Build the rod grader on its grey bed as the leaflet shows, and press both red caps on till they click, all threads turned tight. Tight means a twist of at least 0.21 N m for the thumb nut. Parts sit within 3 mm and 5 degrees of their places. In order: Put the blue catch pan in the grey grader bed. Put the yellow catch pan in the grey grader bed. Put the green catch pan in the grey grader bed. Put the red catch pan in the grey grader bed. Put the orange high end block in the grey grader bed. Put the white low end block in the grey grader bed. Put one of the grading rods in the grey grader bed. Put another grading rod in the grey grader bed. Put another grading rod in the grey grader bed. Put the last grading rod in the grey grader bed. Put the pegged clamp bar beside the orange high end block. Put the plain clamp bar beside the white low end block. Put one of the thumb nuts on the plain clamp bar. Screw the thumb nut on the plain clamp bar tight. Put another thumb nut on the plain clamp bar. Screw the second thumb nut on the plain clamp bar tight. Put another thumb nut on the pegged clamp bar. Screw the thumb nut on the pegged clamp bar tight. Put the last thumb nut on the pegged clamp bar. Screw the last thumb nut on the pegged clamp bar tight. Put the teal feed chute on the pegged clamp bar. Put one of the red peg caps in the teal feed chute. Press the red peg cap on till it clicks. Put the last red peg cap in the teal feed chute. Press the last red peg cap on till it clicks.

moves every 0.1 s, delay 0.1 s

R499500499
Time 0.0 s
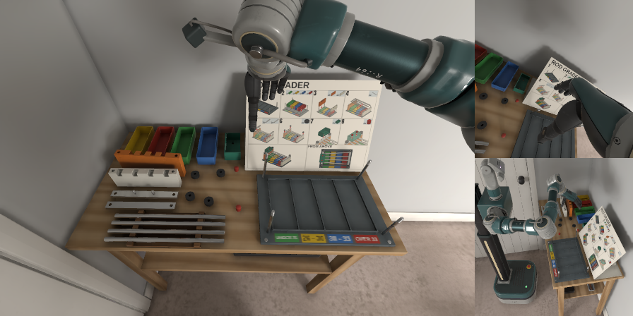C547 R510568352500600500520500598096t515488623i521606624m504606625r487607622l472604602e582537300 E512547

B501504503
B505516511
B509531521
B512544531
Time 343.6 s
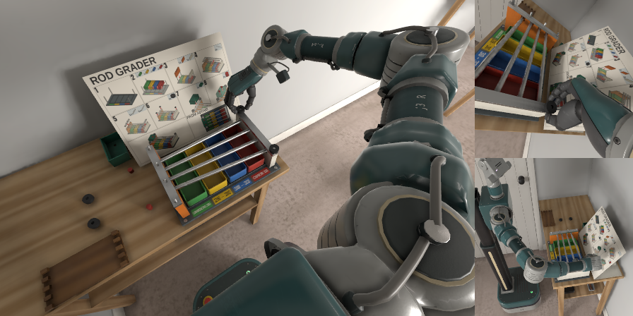C559 R502632383500600501410500457026t516527624i524569625m505567625r490543556l478542551e569560337 E468559

R500500499500444499500m500504499
R499500499500445499500t500497500i500501500m500502500r500498504l500499503
R499499499500445499500m501501500
R499499499501444499500r500498507l501498506
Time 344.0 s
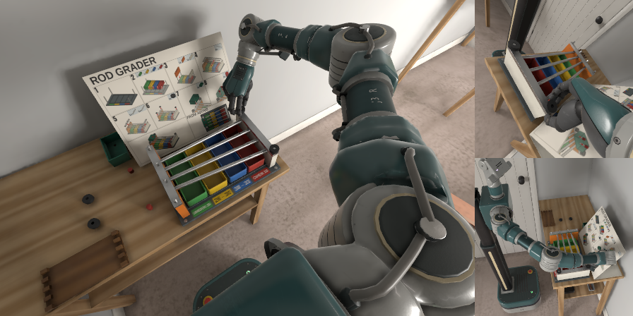C559 R502632383499600500462500408033t516524624i524572625m505571625r490543556l478542551e552562342 E468559

R500499499501444499500l501499503e463493504
R500499499501444498500l500500503
R500498498501444498500t499499500r500500502l500500502
R500499498501444499500r500500502
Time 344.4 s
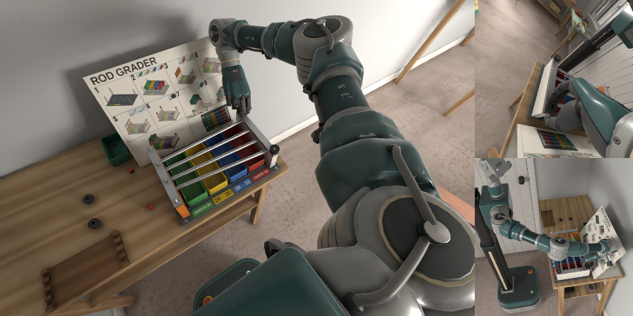C559 R502632383499600500542500409033t516523624i524571625m506571625r490541563l478540556e537560345 E468559

R500499499501445500500r500500502
R500500498501445500500r500500502l500500501
R500500497501445500500
R500499497501445500500e519484498
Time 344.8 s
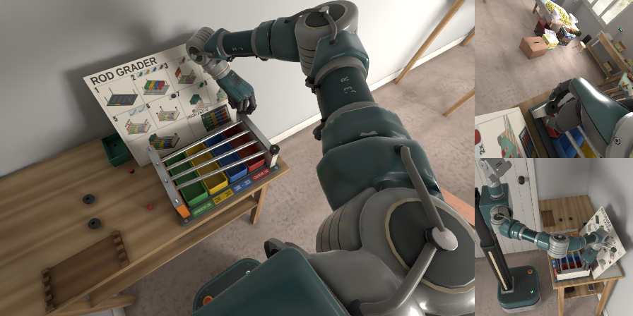C559 R502632383499600500598501481034t515522624i524571625m506571625r490541565l478540558e542553345 E468559

R500499497500445499500
R500499497500450499500t500505500i500495500m500496500l501499501
R500499497500462500500t500510500i500490500m500490500
R500499497500476501500t500504500i500498500m500499500
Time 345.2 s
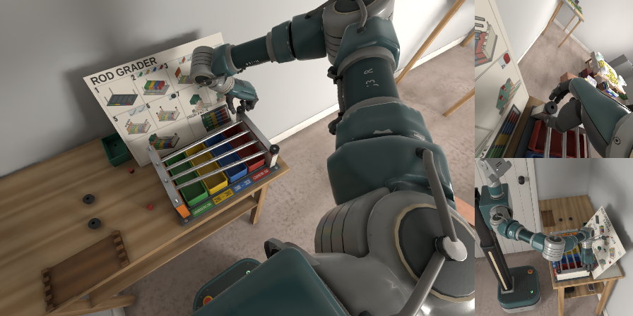C559 R502632382500600500587500549033t515523624i524571625m506570625r490541566l478540559e550549343 E468559

R500500498501490500500t501510498i499496499m500496499r500500498l500500498
R499500498501498500500t501517495i499493497m500494497r500500497
Rt502519494i499490497m500491497l501500497
Rt502517495i499489497r500500497l501501497
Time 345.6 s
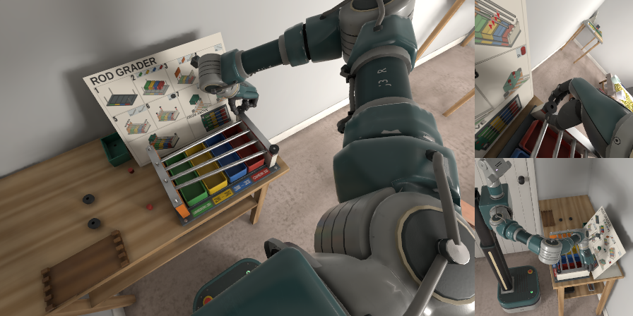C559 R502632382500600501575500566022t515529624i524567625m506566625r490541564l479539558e554548342 E468559

R500499500500508500500t502512497i499492498m499494498r500500497
R500499501500529500500l500500498
R499499501500547500500t502514496r500500497l500500498
R499499501500553500500t503517495i499492498m500494498l500500498e468510506
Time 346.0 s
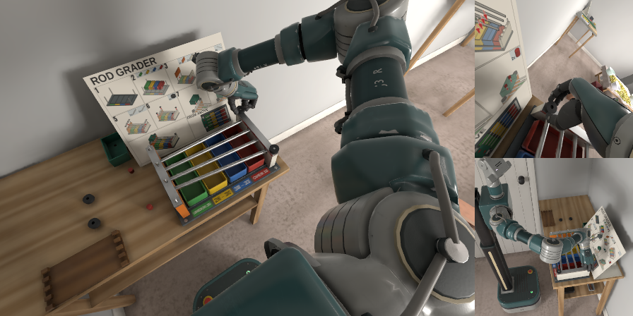C559 R501632382499600501586500551022t514529624i524566625m506565625r490540561l479540555e550549343 E468559

R499499501500554500500t504518494i499491497m500492497r500500497l500501498
R500499501500554500500t505519494l500501498
R500499501500554500500i498490497r499501498
R500499501500554500500m500491497l500501499
